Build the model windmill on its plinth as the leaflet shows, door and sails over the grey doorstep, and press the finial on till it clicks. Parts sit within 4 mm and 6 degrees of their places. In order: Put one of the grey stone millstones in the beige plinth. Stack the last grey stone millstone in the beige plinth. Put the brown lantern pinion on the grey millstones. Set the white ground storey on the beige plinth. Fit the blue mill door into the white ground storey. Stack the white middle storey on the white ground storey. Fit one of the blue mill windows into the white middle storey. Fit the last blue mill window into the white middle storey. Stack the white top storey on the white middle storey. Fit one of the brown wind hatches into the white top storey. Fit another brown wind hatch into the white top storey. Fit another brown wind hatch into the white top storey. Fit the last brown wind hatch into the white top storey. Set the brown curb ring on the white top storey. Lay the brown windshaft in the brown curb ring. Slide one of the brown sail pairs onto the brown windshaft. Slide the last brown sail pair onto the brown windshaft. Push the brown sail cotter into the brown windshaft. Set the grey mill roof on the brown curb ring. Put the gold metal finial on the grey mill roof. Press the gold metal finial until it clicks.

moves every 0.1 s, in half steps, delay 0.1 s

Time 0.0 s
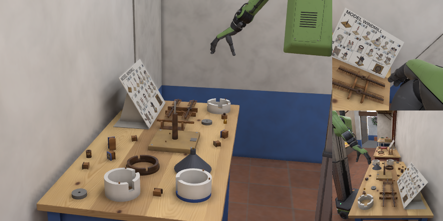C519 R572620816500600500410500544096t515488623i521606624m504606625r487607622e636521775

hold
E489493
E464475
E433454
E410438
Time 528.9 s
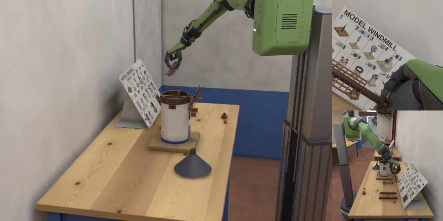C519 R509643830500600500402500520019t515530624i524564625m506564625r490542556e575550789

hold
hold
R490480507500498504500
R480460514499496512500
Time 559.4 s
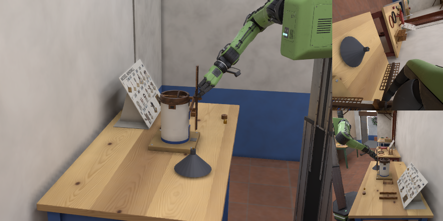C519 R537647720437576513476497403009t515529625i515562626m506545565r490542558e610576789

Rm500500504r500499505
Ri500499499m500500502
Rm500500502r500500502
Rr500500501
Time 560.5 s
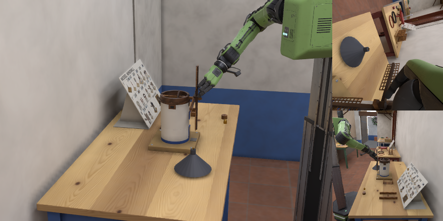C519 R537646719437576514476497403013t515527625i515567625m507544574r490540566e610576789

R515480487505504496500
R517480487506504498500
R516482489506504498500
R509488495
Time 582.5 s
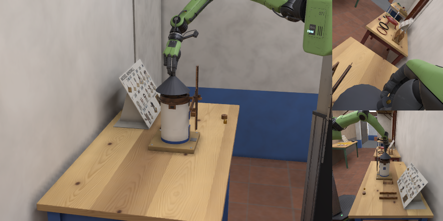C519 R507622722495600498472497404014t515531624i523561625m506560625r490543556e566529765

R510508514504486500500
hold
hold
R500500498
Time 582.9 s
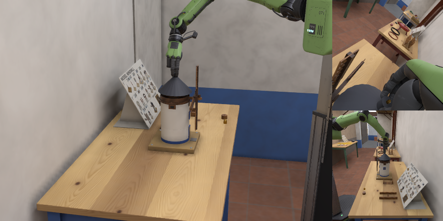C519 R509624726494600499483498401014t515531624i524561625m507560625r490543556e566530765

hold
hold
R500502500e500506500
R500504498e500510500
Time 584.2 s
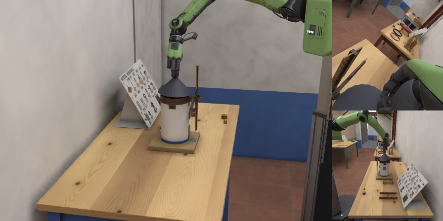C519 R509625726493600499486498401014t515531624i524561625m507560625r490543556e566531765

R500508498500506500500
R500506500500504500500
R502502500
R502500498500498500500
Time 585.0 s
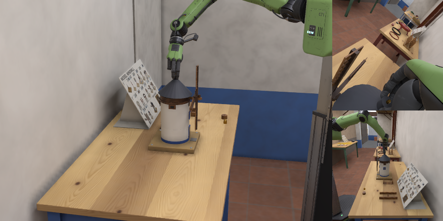C519 R509626726493600499483498401014t515531624i524561625m507560625r490543556e566532766

R494506502498522496500
R496502502498516498500
R500502500500508498500
hold
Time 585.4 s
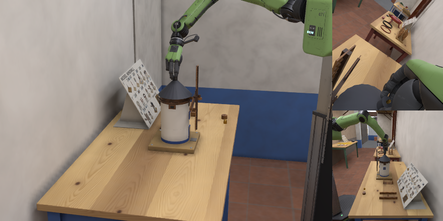C519 R508628726496600499470498405014t515531624i524561625m507560625r490543556e567533766

hold
Rt502512497i499493498m499495498
Rt501504499i500498499m500498499
Rt500499500i500501500m500501500
Rt500498500i500502500m501502500
Rt500497500i500504500m500504500
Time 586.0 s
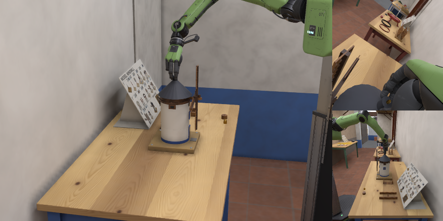C519 R508628726497600500469499405016t515530624i524561625m506560625r490543556e567533766

Rt500496500i500504500m500504500
Rt500491500i500509500m500511500r500498504
Rt500494500i500508500m500509500r500497506
Rr500498508
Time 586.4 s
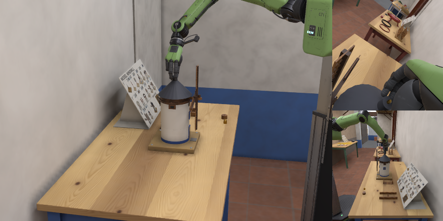C519 R509628726497600500469499405026t515525624i524567625m507566625r490542556e567533766

hold
Rr500500504
hold
Rr500500502
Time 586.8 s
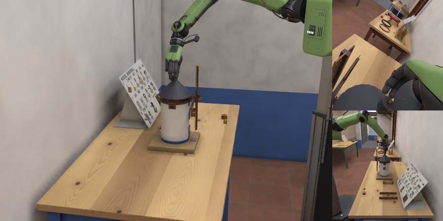C519 R509628726497600500469499405036t515521624i524572625m507573625r490540565e567533766

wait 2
R498494500498500500500
R498486500
R496476498496498496500
R494466498494496494500
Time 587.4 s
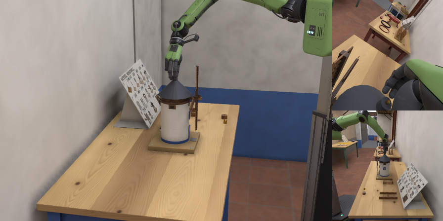C519 R508627726497600499469498405036t515521624i524572625m507573625r490540566e567532767

R494464498494494494500
R496468500494496496500
R498480500
hold
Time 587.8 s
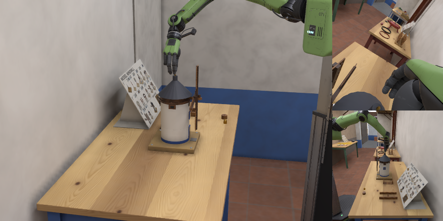C519 R507620726501600494472495404036t515521624i524572625m507573625r490540566e567531766

hold
hold
R488498518502502500500t501503500i500499500m500498500
R478498538504506502500t501507499i499497500m500496499r500500498
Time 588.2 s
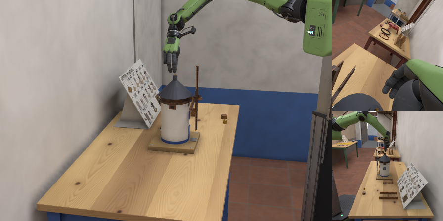C519 R507619726501600494472494404036t515521624i524572625m507573625r490540566e567530766

R478514562504512502500t500502500i500499500m500499500r500500499
R487534580504516502500t500498500r500500501
R505554584504518500500r500500501
R521566578502518500500
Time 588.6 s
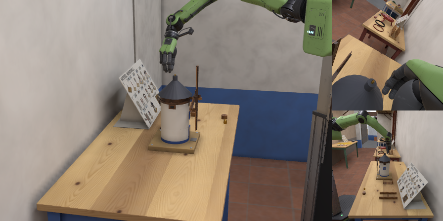C519 R503623740500600496463497407032t515524624i524571625m507571625r490540566e568534769

R532572568502516498500
R538572562504516496500
R546574558504518496500
R552574554502518496500
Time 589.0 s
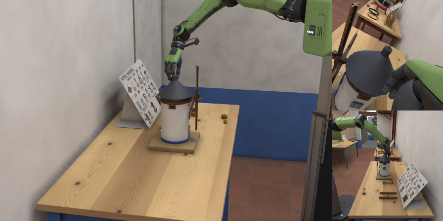C519 R510639755501600498451499413034t515522624i524571625m507571625r490540566e573544776

R558574550502518496500
R560572546502518496500
R566570542502518496500
R568568540502518496500
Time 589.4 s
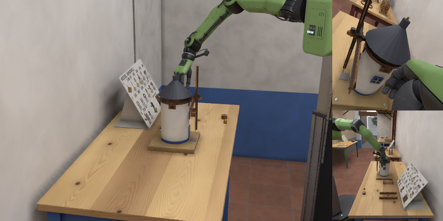C519 R522655766504600499440501420034t515522624i524571625m507571625r490540566e581553783

R572568538502520496500
R574566535502522498500
R576564533502524498500
R578562533502524498500
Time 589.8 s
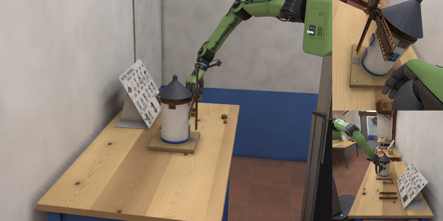C519 R538669775506600499428504431034t515522624i524571625m507571625r490540566e592561790

R580562533500526498500
R580560533500528498500
R582558533500526498500
R582556533500526496500
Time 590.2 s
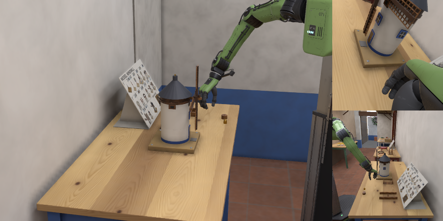C519 R555683782507600498416505446034t515522624i524571625m507571625r490540566e607571795

R576550529502522496500
R568544524502518496500
R554532516500514496500
R538520510500510496500
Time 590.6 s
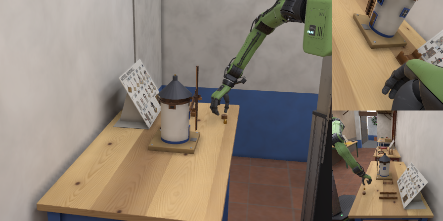C519 R571693789509600497409507460034t515522624i524571625m507571625r490540566e621580795

R518510504
hold
R498500500500500500500
hold
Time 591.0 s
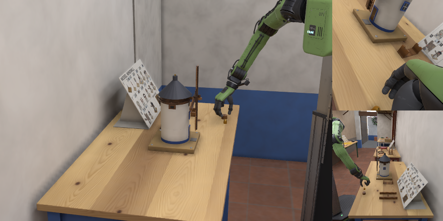C519 R575695790510599497408508463034t515522624i524571625m507571625r490540566e625582795

hold
R502506498500500502500
R504516498502502506500
R506526498504502508500
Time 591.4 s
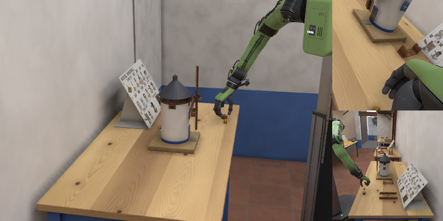C519 R575696790509600497407507463034t515522624i524571625m507571625r490540566e625583795

R506530498504504510500
R504532498502504510500
R502528498502504508500
R500522500504502506500
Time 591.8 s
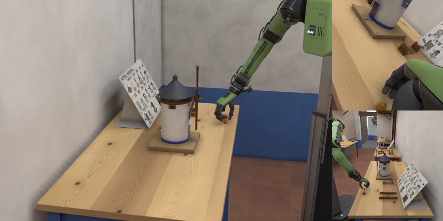C519 R575702789502600499406501466034t515522624i524571625m507571625r490540566e631591791

R500514500
hold
R500502500
hold
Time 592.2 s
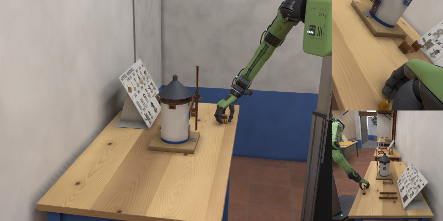C519 R575705789500600500406500466034t515522624i524571625m507571625r490540566e632594789

hold
Rt500504500i500496500m500496500
Rt500505500m500495500
Ri500495500m500495500
Rt500504500i500495500m500495500
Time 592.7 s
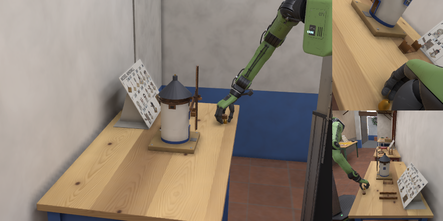C519 R575705789500600500406500466027t515526624i524568625m507567625r490540566e632595789

Rt500503500i500495500m500495500
Rt500503500i500495500m500495500
Rt500504500i500495500m500495500
Ri500495500m500495500
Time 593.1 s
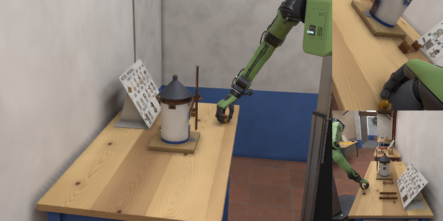C519 R575705789500600500406500466017t515529624i524562625m507562625r490540566e632595789

Rt500504500i500495500m500495500
Rt500499500i500495500m500499500
Rt500502499i499499499m500498499
Rt500508498i499497499m499496498r500500499
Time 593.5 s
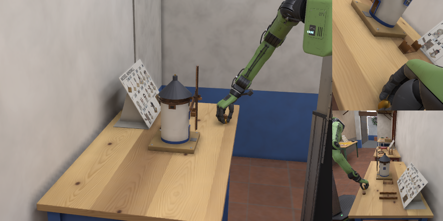C519 R575705789500600500406500466013t515530625i524557626m507558626r490540566e632595789

Rt501514496i499496498m499494497r500500497
Rt501511497i499496499m499495498
Ri499495498r500500497
Rm500494498r500500497
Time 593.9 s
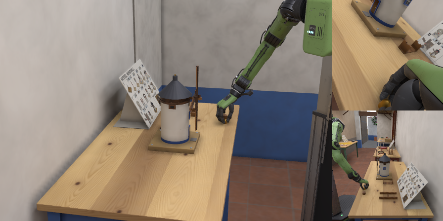C519 R575705790500600500406500466010t515532624i524558625m506558625r490540563e632595789

hold
Rr500500497
hold
Rt500510497r500501497
R500490498t500511497e500490500
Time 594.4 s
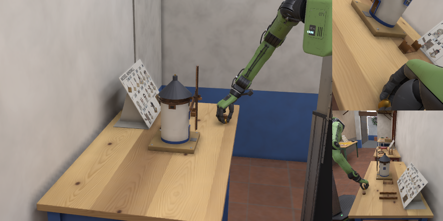C519 R575705790500600500406500466010t516532624i524557625m506557626r490540559e632595789

R500476498r500501498e500476500
R500466500i499495498m500494497r500501498e500468498
R502470500e502472498
R502484498t500512497i499494498r500501499e502486498
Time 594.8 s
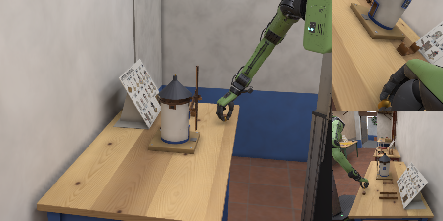C519 R575701789500600500406500466010t515532624i524557625m506557626r490542557e632590789

Rr500501499
Rt500513496
hold
Rm499493497
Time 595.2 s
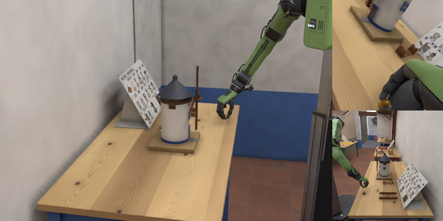C519 R575699789500600500406500466010t515532624i524557625m507558625r490543555e632588789

Rt501513496
R500506500
R500516500e500516498
R500520500e500520498
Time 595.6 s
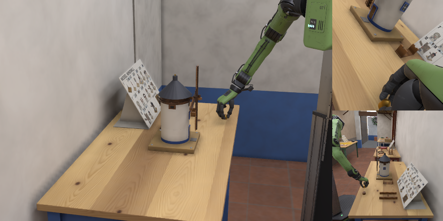C519 R575699789500600500406500466009t515533624i524557625m506558625r490543555e632589789

R500512500
hold
hold
hold
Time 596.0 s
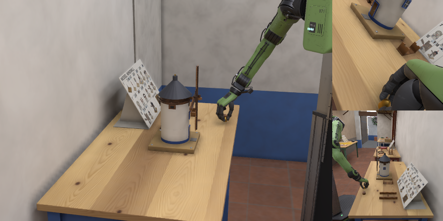C519 R575702789500600500406500466009t515533624i524557625m506557625r490543555e632592789

hold
R482486506500498502500
R462470512500492502500
R444450510500486502500
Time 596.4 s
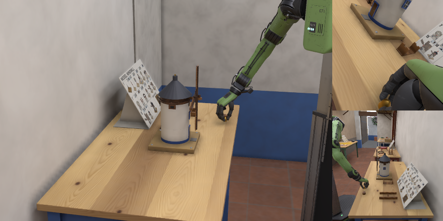C519 R574701790500600500406500465009t515533624i524557625m506557625r490543555e631591790

R430438502500482502500
R422430493498478502500
R422428481498474502500
R424428467496472502500
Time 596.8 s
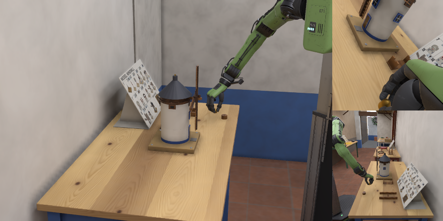C519 R560688790498600500411498454009t515533624i524557625m506557625r490543555e620581793

R428430456496470502500
R432430450496470500500
R434430446496470500500
R434432442496470500500
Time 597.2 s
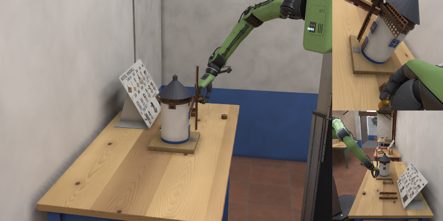C519 R544673781498600497424496436009t515533624i524557625m506557625r490543555e605569794

R436432442498470500500
R438430440498470500500
R440430440498472502500
R440430442500474504500
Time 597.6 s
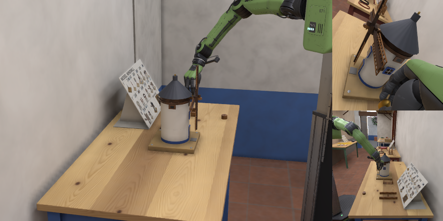C519 R530659769499600494440495420009t515533624i524557625m506557625r490543555e590557789

R440428444500474504500
R440424444502474506500
R442422444502476506500
R448422444502478506500
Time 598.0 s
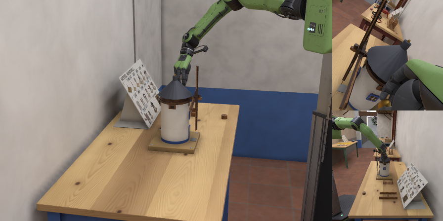C519 R517643756497600495457494410009t515533624i524557625m506557625r490543555e578547782

R450422442504480508500i498493498
R456424434504480508500
R468428426504480504500
R487448422506482498500
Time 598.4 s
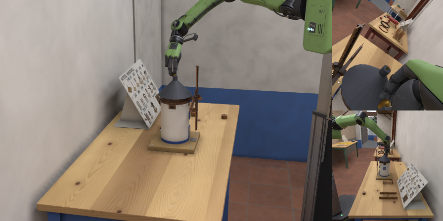C519 R506627743493600496472495404009t515533624i524557625m506557625r490543555e570536773

R505470424506486496500
R518488440504490494500
R520500462502494494500
R514504484
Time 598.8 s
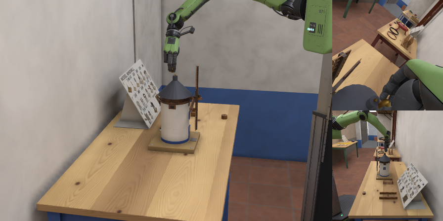C519 R506619728496600500483499401009t515533624i524557625m506557625r490543555e565528764

hold
hold
R502498500
hold
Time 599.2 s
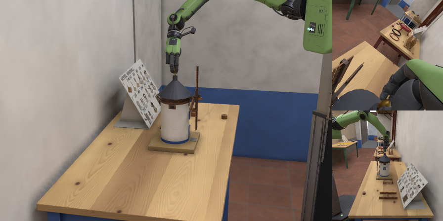C519 R508620726497600500484500401009t515533624i524557625m506557625r490543555e565527763

hold
hold
hold
R500502500498504500500
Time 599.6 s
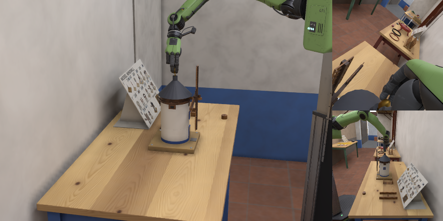C519 R509620726497600500484500401009t515533624i524557625m506557625r490543555e565527763

R500504500496508500500
R500504500496508502500
R500504500496506502500
Rt500513496
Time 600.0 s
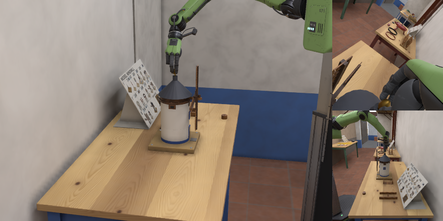C519 R508620726496600498479497402009t515533624i524557625m506557625r490543555e566528765

R500502500498502500500
R500502500500504500500
R502506500500506500500
R502508500500508500500
